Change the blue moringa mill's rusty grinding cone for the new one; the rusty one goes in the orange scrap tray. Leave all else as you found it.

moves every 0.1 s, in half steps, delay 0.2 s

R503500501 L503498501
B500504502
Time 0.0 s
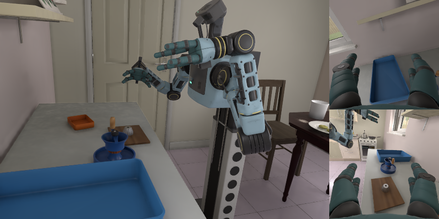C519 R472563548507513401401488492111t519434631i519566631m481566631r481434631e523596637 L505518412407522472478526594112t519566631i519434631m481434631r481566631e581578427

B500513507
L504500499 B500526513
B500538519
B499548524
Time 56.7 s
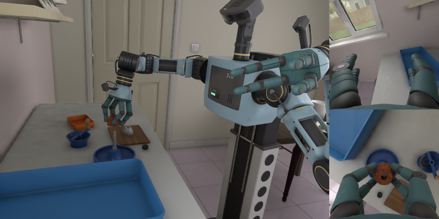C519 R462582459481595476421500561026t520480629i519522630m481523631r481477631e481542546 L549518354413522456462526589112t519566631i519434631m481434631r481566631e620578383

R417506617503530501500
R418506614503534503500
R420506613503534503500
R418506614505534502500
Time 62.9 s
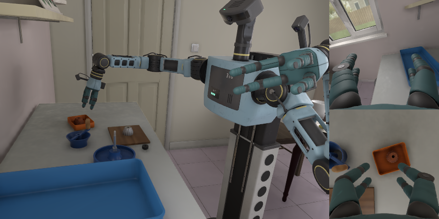C519 R416592533471595489463499593061t519461631i519538631m481539631r481461631e494544584 L549518355413522456462526589112t519566631i519434631m481434631r481566631e620578383

R629502456500476496500
R629506456500476496500
R627520456502476493500
R621538459503476492500
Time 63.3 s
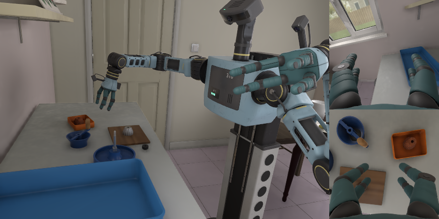C519 R438591526473595486451499587063t519460631i519540631m481540631r481460631e501544592 L549518355413522456462526589112t519566631i519434631m481434631r481566631e620578383

R610562463505476490500
R595578467505478490500
R568568477503484492500
R542546488502490495500
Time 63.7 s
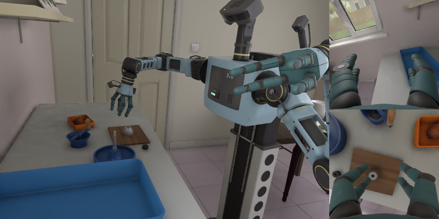C519 R458596518478596484440499580063t519460631i519540631m481540631r481460631e504544595 L549518355413522456462526589112t519566631i519434631m481434631r481566631e620578382

R519522495
R508508499
hold
hold
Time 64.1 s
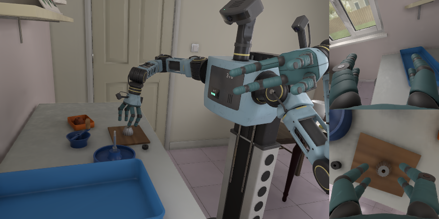C519 R467606515483597485434500575063t519460631i519540631m481540631r481460631e504546595 L549518355413522456462526589112t519566631i519434631m481434631r481566631e620578382

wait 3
R501500502
hold
hold
R499520503509500490500t500503500i500495500m500495500r500504500e481500484
R498538501516500481500t500513499i500481498m500481498r500519498
R496552500524500473500t500506500i500491500m500491500r500508499
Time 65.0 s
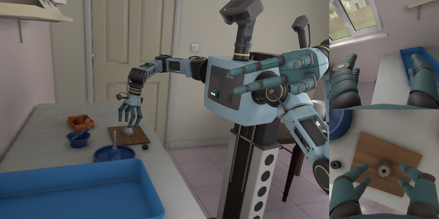C519 R467606515483597485434500575063t519460631i519540631m481540631r481460631e504546595 L549518355413522456462526589112t519566631i519434631m481434631r481566631e620578383

R497556499524500473500t500500501i500502500m500502500r500499500
R500550500517500483500t500495501
R501538502510500492500
Rt500499500r500497500
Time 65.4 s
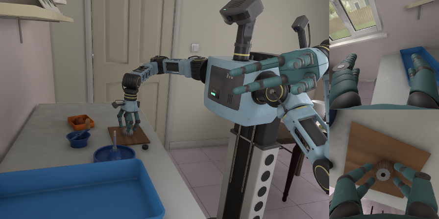C519 R467614515496600496434501575047t519467631i519530631m481530631r481470631e497548588 L549518355413522456462526589112t519566631i519434631m481434631r481566631e620578382

R503508501500500500500
hold
Rt500506500i500494500m500494500r500506500
Rt500512500i500488500m500488500r500512500
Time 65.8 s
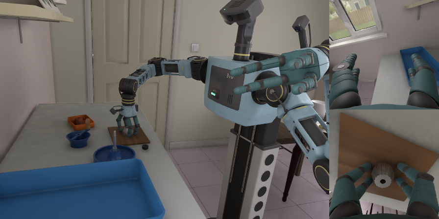C519 R467618515500600500434500575055t519464631i519536631m481536631r481465631e495550585 L549518355413522456462526589112t519566631i519434631m481434631r481566631e620578383

hold
Rt500512500i500488500m500488500r500512500
Rt500512500i500488500m500488500r500512500
R500508504t500512500i500495500m500488500r500500499
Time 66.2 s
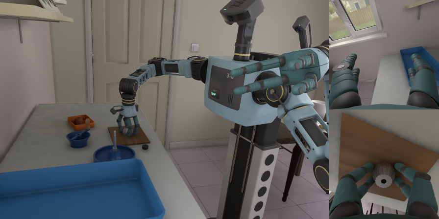C519 R467618515500600500434500575040t519472631i519528631m481530631r481472631e495550585 L549518354413522456462526589112t519566631i519434631m481434631r481566631e620578382

Rt500506498i500491497m500491498r500510497
Rt500517493i500474489m500474490r500526489
Rt500527486i500460478m500461478r500540478
Rt500529486i500459476m500459476r500542476
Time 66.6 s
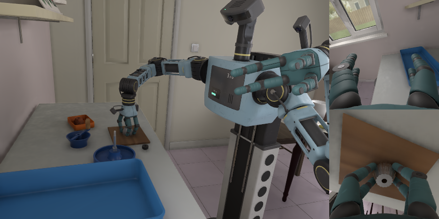C519 R467618515500600499433500575032t519477632i519525632m481525632r481475631e495550585 L549518354413522456462526589112t519566631i519434631m481434631r481566631e620578382

Rt499527487
Rm500460477
hold
hold
R501462497
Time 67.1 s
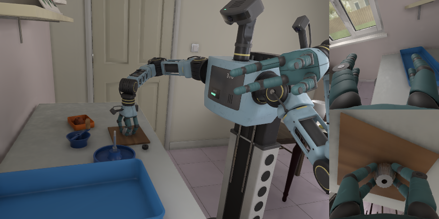C519 R467618515500600500434500575028t519478630i519523631m481523631r481477630e495550585 L549518355413522456462526589112t519566631i519434631m481434631r481566631e620578382

R501418491
R500376485
R501364480
R500366468
R500376451e466468451
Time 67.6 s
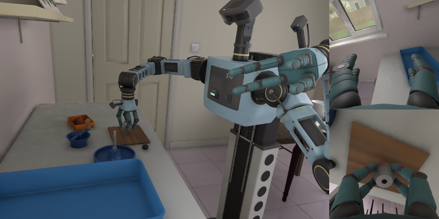C519 R466608514500600500434500575028t519478630i519523631m481523631r481477630e495548585 L548518355413522456462526589112t519566631i519434631m481434631r481566631e620578382

R497404422500502500500e454472426
R498434396e451476403
R497464379500502500500e452484388
R496480370500502500500
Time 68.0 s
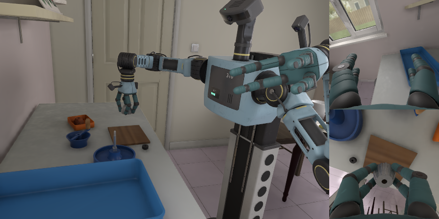C519 R466587506500600500434500575028t519478630i519523631m481523631r481477630e490543578 L549518355413522456462526589112t519566631i519434631m481434631r481566631e620578383

R497490366
R497494366498502501500
R497496366
R496500370499504503500
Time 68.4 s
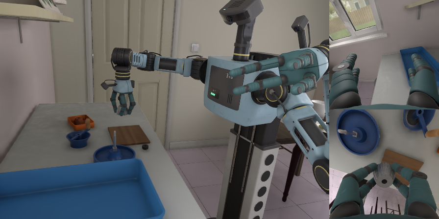C519 R465583484501600501435500576028t519478630i519523631m481523631r481477630e482540558 L549518355413522456462526589112t519566631i519434631m481434631r481566631e620578382

R497512387
R498522413
R499524449
R498518479496500501500
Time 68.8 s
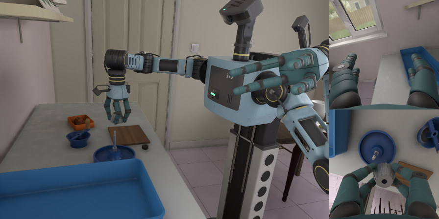C519 R464583462501600501436500577028t519478630i519523631m481523631r481477630e481540535 L549518354413522456462526589112t519566631i519434631m481434631r481566631e620578382

R499510498
hold
hold
hold
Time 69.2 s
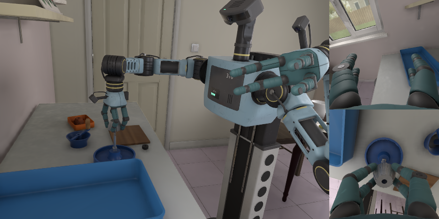C519 R464587455500600500436500577028t519478630i519523631m481523631r481477630e482541529 L549518354413522456462526589112t519566631i519434631m481434631r481566631e620578382

hold
R503502501
R503506503e500496496
R503510503
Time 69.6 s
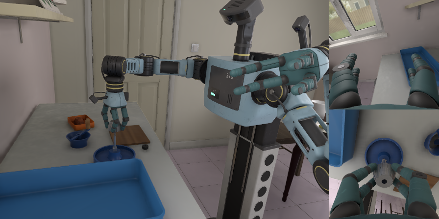C519 R464587455500600500436500577028t519478630i519523631m481523631r481477630e482541529 L549518354413522456462526589112t519566631i519434631m481434631r481566631e620578382

R501510504
R501510502
R501510502i501459476r501540477
R501510504
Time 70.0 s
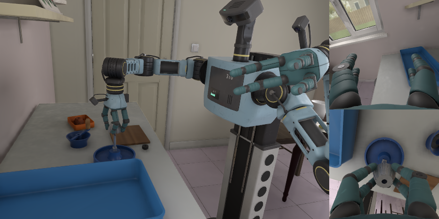C519 R464589455500600500436500577028t519478630i519523631m481523631r481477630e482541529 L549518354413522456462526589112t519566631i519434631m481434631r481566631e620578382

R501510504
R501510504
R501512504
R501512504
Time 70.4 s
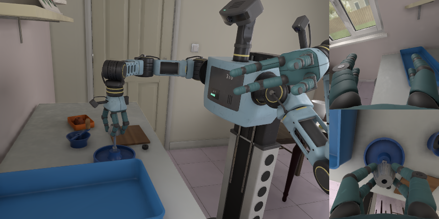C519 R464591455500600500436500577028t519478630i519523631m481523631r481477630e482542530 L549518354413522456462526589112t519566631i519434631m481434631r481566631e620578382

R501510504
R501510504
R501510502
R501512502
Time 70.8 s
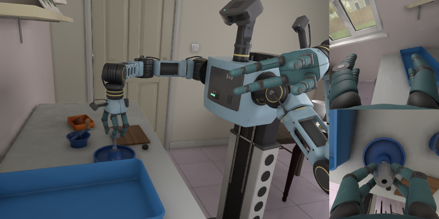C519 R464594455500600500436500577028t519478630i519523631m481523631r481477630e482544530 L549518354413522456462526589112t519566631i519434631m481434631r481566631e620578382

R503512501
R503510503
R501510504
R501510504t499526488i501459476m501460477r501540478
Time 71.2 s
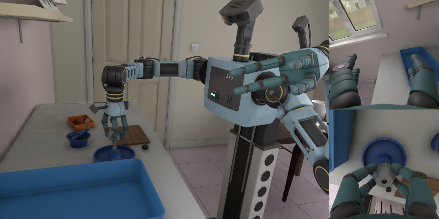C519 R464596455500600500436500577028t519478630i519523631m481523631r481477630e482545530 L549518354413522456462526589112t519566631i519434631m481434631r481566631e620578382

R501510504i501459476m501460477r501540478
R501510504i501459476m501460477r501540478
R501510504i501459476m501460477r501540478
R501512504i501459476m501460477r501540478
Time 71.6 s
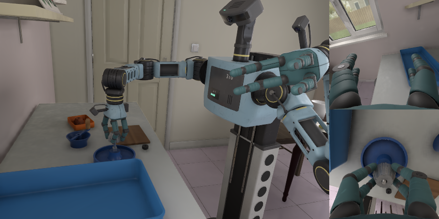C519 R464598455500600500436500577028t519478630i519523631m481523631r481477630e482546530 L549518354413522456462526589112t519566631i519434631m481434631r481566631e620578382

R501512504i501459476m501460477r501540478
R501510504i501459476m501460477r501540478
R501510504i501459476m501460477r501540478
R501510504i501459476m501460477r501540478
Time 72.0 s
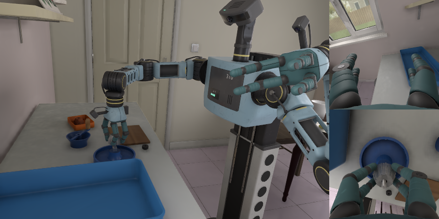C519 R464601455500600500436500577028t519478630i519523631m481523631r481477630e482547530 L549518354413522456462526589112t519566631i519434631m481434631r481566631e620578382

R501510504i501459476m501460476r501540478
R501510504i501459476m501460476r501540478
R501512504i501459476m501460476r501540478
R501512504i501459476m501460476r501540478
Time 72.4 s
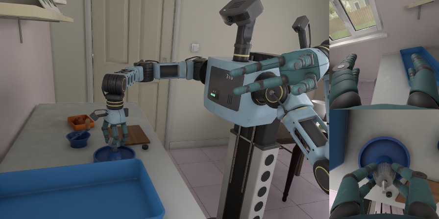C519 R464603455500600500436500577028t519478630i519523631m481523631r481477630e482548530 L549518354413522456462526589112t519566631i519434631m481434631r481566631e620578382

R501512504i501459476m501460476r501540478
R501510504i501459476m501460476r501540478
R501510504i501459476m501460476r501540478
R501510504i501459476m501460476r501540478
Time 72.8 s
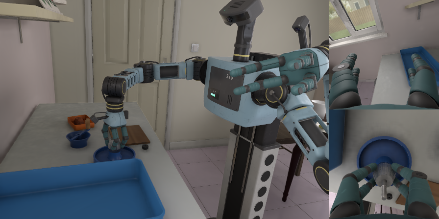C519 R464605455500600500436500577028t519478630i519523631m481523631r481477630e483549530 L549518354413522456462526589112t519566631i519434631m481434631r481566631e620578382

R501512504i501459476m501460476r501540478
R501512504i501459476m501460476r501540478
R501510504i501459476m501460476r502540478
R501506504i501459476m502460476r502540478
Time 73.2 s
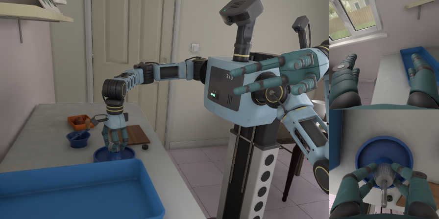C519 R464608455500600500436500577028t519478630i519523631m481523631r481477630e483550530 L549518354413522456462526589112t519566631i519434631m481434631r481566631e620578382

Ri502459476m502460476r502540478
Ri502459476m502460476r502540478
Ri502459476m502460476r502540478
Ri502459476m502460476r502540478
Ri502459475m502460476r502540477
R501498504i502459475m502460476r502540477
Ri502459476m502460476r502540478
Ri502460476m502460476r502540478
Ri502460476m502460476r502540478
Ri502459476m502460476r502540478
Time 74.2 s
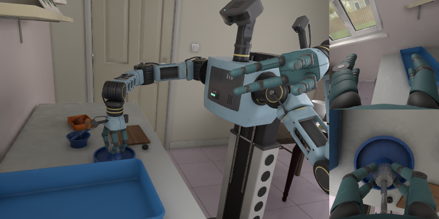C519 R464609455500600500436500577028t519478630i519522630m481523630r481477630e483551530 L549518354413522456462526589112t519566631i519434631m481434631r481566631e620578382

Ri502459476m502460476r502540478
Ri502459476m502460476r502540478
Ri502459476m502460476r502540478
Rt499519493i501469486m501470486r501530487
Rt500506498i500490497m500490497r500509497
Rt500499500i500501500m500501500r500499500
Rt500497500i500503500m500503500r500497500
Rt500495500i500505500m500505500r500495500
Rt499489500i500510500m500510500r500490500
Rt499490500i500511500m500509500r500490500
Rt499494500i500506500m500505500r500494500
